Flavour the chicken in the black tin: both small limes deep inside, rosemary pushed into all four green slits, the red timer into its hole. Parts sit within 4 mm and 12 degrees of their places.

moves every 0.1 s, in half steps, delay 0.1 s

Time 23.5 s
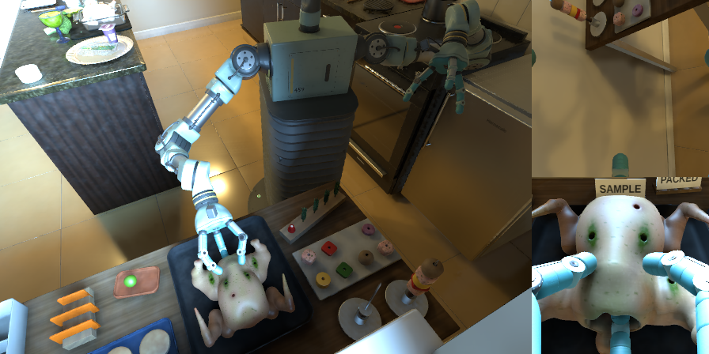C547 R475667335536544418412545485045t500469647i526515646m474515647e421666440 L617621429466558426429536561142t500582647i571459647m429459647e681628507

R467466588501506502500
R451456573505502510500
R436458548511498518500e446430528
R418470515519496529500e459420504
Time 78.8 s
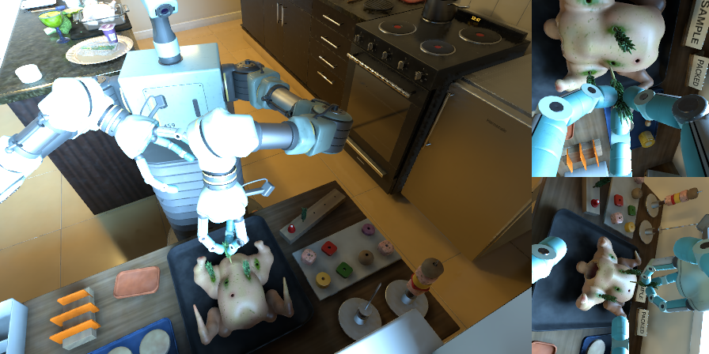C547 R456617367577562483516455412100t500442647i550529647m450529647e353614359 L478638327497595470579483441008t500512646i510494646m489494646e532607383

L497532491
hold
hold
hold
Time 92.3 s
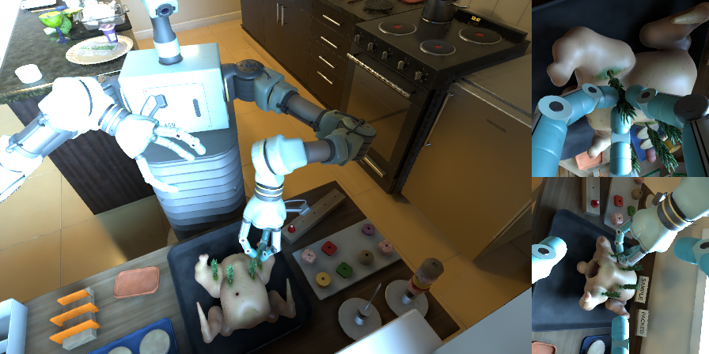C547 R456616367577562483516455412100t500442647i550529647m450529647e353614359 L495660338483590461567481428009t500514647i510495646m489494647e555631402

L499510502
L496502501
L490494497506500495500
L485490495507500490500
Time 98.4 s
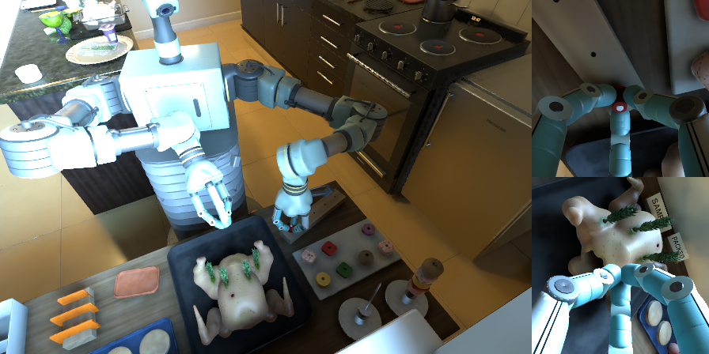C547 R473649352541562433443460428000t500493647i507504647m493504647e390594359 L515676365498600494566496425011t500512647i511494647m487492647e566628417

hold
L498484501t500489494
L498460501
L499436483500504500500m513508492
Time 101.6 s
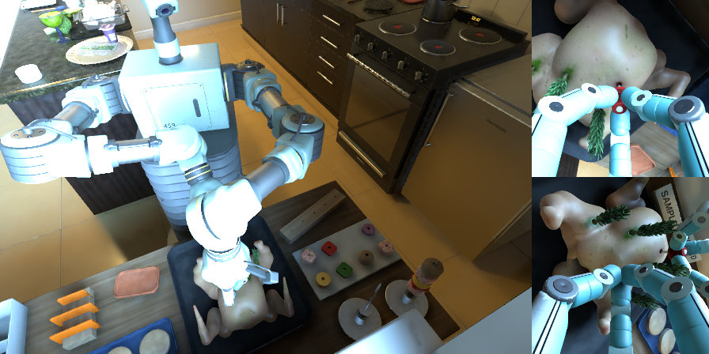C547 R477654340536571440444464425000t500493647i506504647m493504647e389596359 L480654314496600494509495401007t500510646i510494646m488493646e518606377

R505534476504500501500 L499504504
R502526494 L499504504
hold
R499504502500500500500
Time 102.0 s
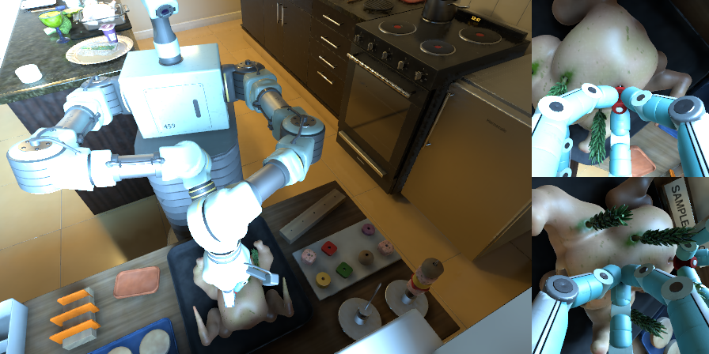C547 R478660335535574442445466424000t500493647i506504647m493504647e390602357 L480656314496600494509494401007t500510646i510495646m488493646e518608377

hold
Li483509489m517512488
hold
hold
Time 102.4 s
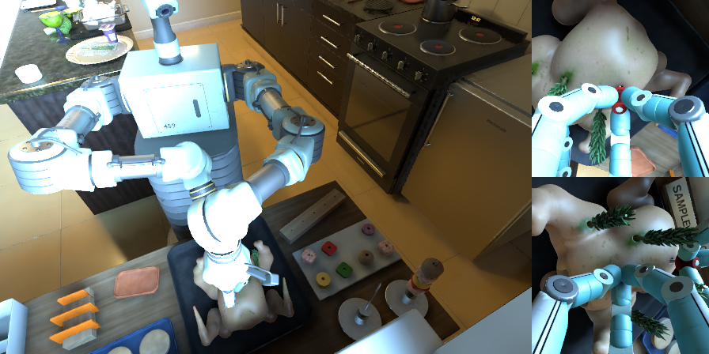C547 R478661335535574442445466424000t500493647i507504647m494504647e390602357 L480656314496600494509494401007t500510646i510495646m488493646e518608377

R499502502m505498497 L499508504
R499506504 L499514504
R499510504 L499522504
R497512503 L499528502
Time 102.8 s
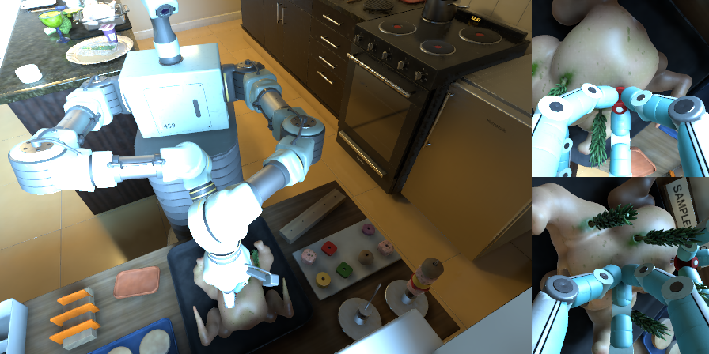C547 R478661335535574442445466424000t500493647i507504647m495505647e390603357 L480657314496600494509494401007t500510646i510495646m488493646e519608377

R497512503t500503498m503497498 L499530502
R497514503t500506497i491495495m506495496 L499534502
R498514501t500512494i484491490m513491491 L499538502
R498514499t500516491i479488485m519488487 L500536500
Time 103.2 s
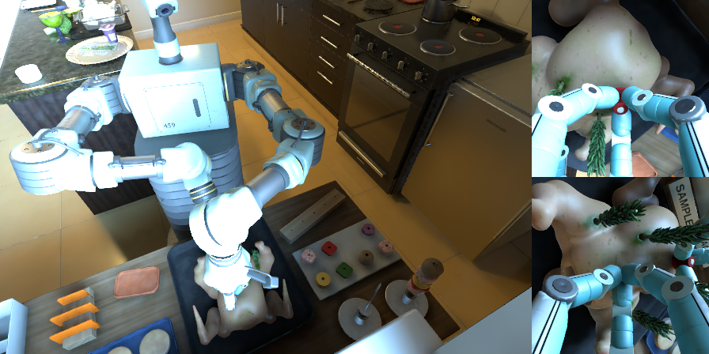C547 R478662336535574442445466424000t500494646i507504647m495505646e390603357 L480659314496600493509493401007t500510646i509495645m488494645e519610377

R499514498 Lt500485492i484509490m517509490e497530497
R499512498m518487487
R499504496 L501520502
R500496494t500515492i479487485m519486487 L501508504
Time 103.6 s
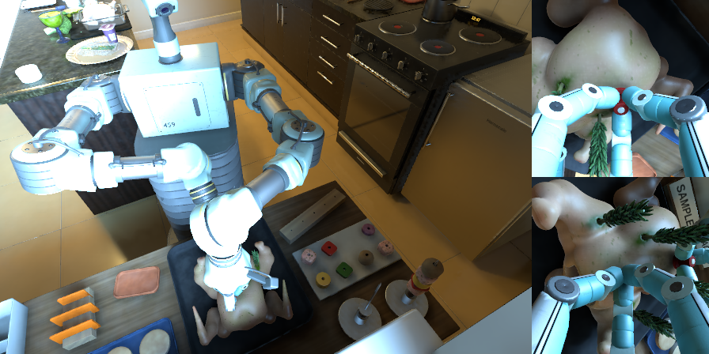C547 R478662336535573442445466424000t500496646i507504647m496505646e390604357 L480660313496600492509493401006t500511646i509495645m488494645e519612376

R500488492 L501498504
R501482490 L500488506
R500484494 L498488506
L498490506
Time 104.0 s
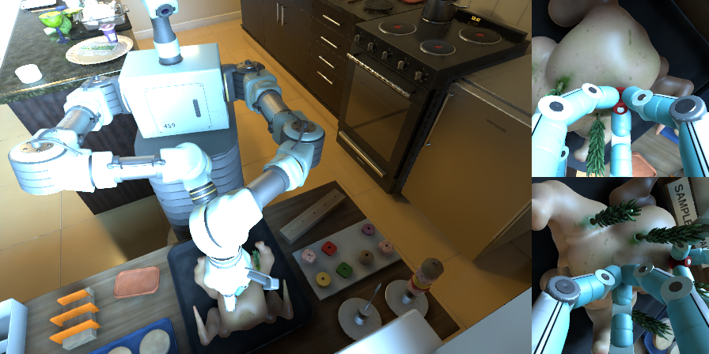C547 R478661335535574443445466423000t500495647i507503647m496504647e390603357 L480659313496600494509494401007t500510646i509495645m488494645e519611376

Li483510488
hold
hold
hold
R493474508 Lt500493496i491505495m509506495
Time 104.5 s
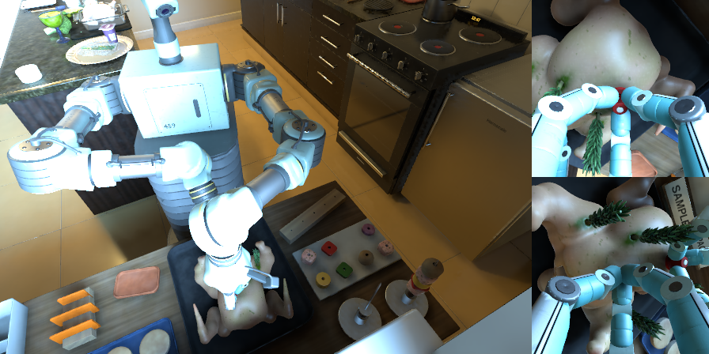C547 R478660335535574442445466424000t500495647i507503647m496504647e390602357 L480658314496600494509494401007t500510646i509495645m488493645e519610377

R486454512498496501500 Lt500501500i499500500m501500500
R468446501491486503500t500510495i486492492m512491492 L499494504t500501500i501499500m499499500
R450456487485474508500t500503498i494497497m504497497 L499492504t500502500i502499500m498499500
R432472484480466511500i494497497 L499484504t500503500i503498500m497498500
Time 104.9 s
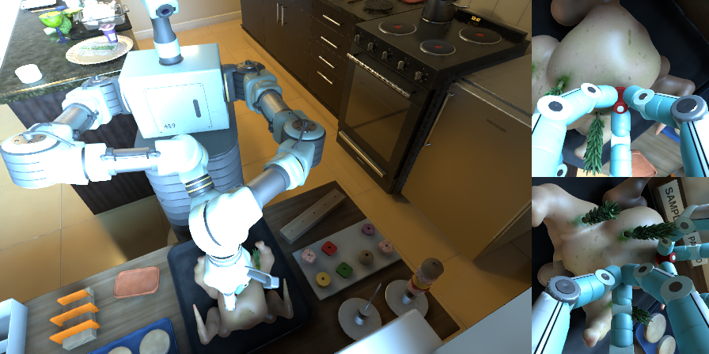C547 R477655336535573442447465423000t500494647i507503647m495504647e388598358 L480658314496600494509494401010t500512647i511494646m487493646e519610377

R422486495478462512500m504497497 L497472503t500507500i505497500m495497500
R428510531478464510500 L496448505t500507500i505497500
R442530560478466510500 L495430509i504498501m498499501
R461540574478466510500 L492414527i503498501
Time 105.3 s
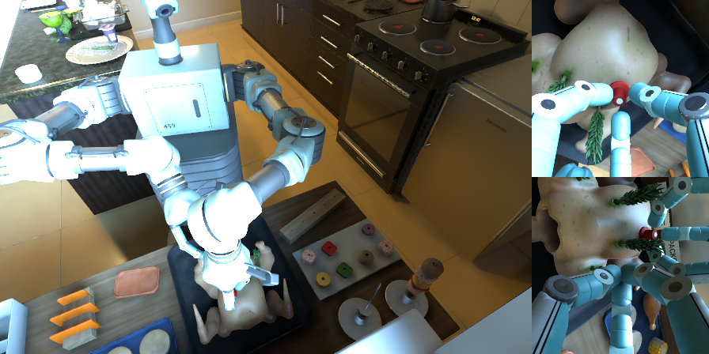C547 R465652334543569441466452419000t500493647i507504648m494505647e372596359 L480654314496600494509494401021t500518647i515492646m482490646e518607377

R473540569478464512500i494497496 L488410547
R483532556483470509500e496482505 L482410568
R490518534489482507500t500504498e504470507 L476420579
Ri494497497e507474506 L481444563
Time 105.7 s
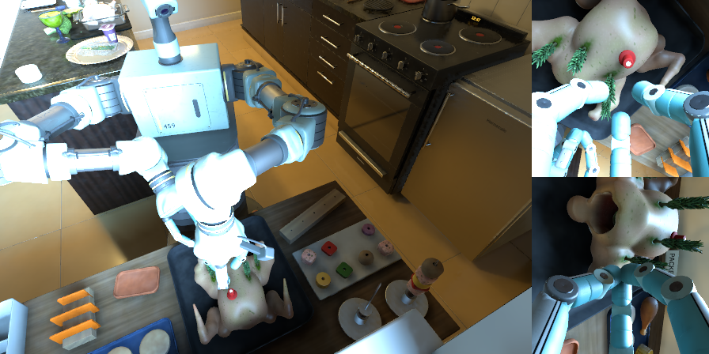C547 R459659346551564442486440421000t500493647i507504647m494505647e367597359 L478640320497600494509494401025t500520646i518490647m482490647e520598379

hold
hold
hold
L499498502
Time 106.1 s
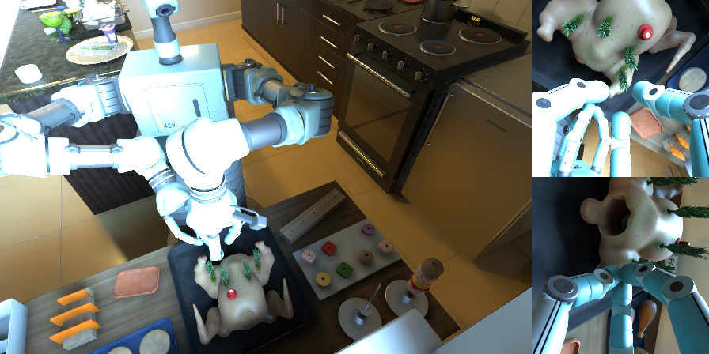C547 R459660348552564443490438422000t500493647i507504648m494505647e368593360 L476633327496600494509494401025t500520646i518490647m482490647e522594382

hold
hold
hold
R501498504t500503498 L501498504
hold
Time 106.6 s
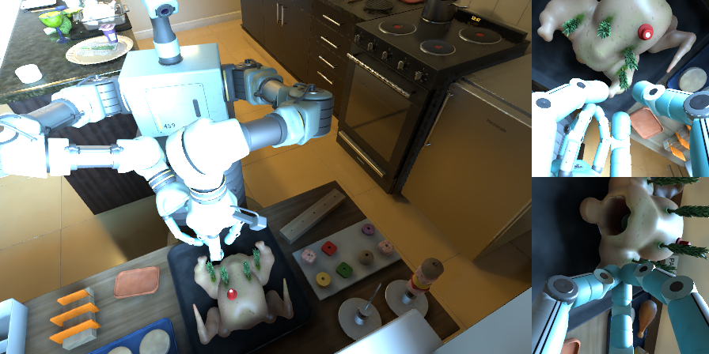C547 R459660347552564443490438422000t500493647i507504648m494505647e368593360 L476633327496600494509494401025t500520646i518490647m482490647e522594382

hold
Rm504498498
hold
R499496502
hold
R499488502t500502498i496498497m503498498
R499472504t500495499i502502498m496502499
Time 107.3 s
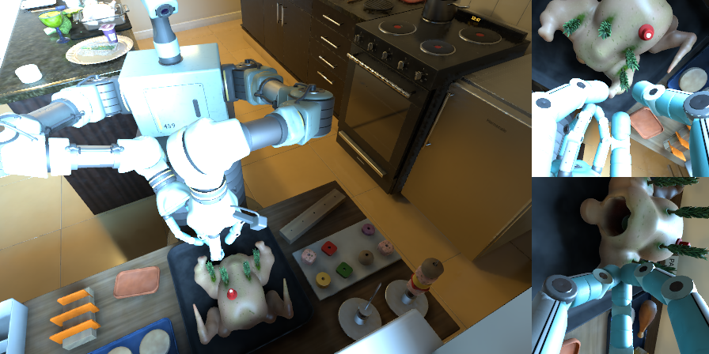C547 R459660348552564443490439422000t500493647i507504647m494505647e369593360 L476633328496600494509494401025t500520646i518490647m482490647e523594382

R499450504t500487500i509506499m489506500
R498430506t500486500i511507500m487508500
R498428506m490506501
R498438506t500496500m495503500
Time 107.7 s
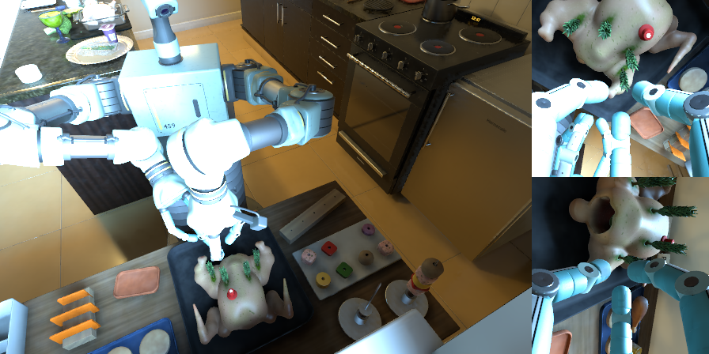C547 R459651348552564443489438422022t500480646i515509646m484510646e367588362 L476633328496600494509494401025t500520646i518490647m482490647e523594382

R499458504m499500500
R499476502t500501500
hold
Rt500501500
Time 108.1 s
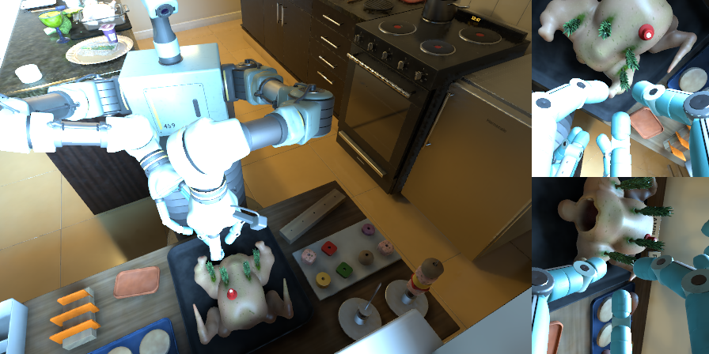C547 R459645348552564443490439422027t500478646i519511647m482511646e365582364 L476633328496600494509494401025t500520646i518490647m482490647e523594382

Ri499499500m500499500
hold
hold
hold
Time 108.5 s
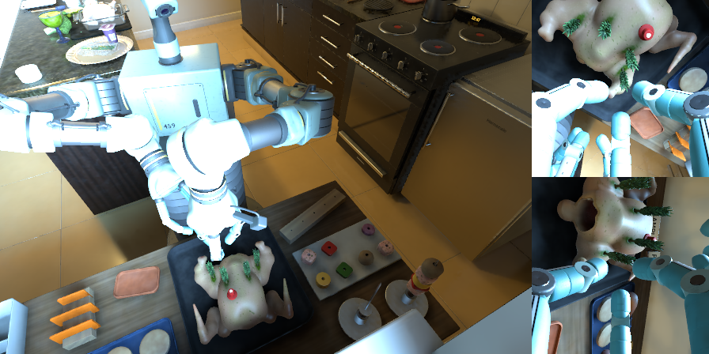C547 R459645348552564443489439422026t500479646i518510647m482511646e365582365 L476633328496600494509494401025t500520646i518490647m482490647e522594382

hold
hold
hold
hold
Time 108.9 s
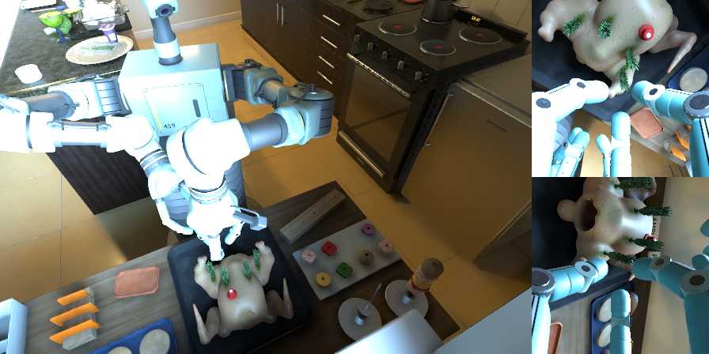C547 R459645348552564443489439422026t500479646i518510647m482511646e365582365 L476633328496600494509494401025t500520646i518490647m482490647e522594382

done
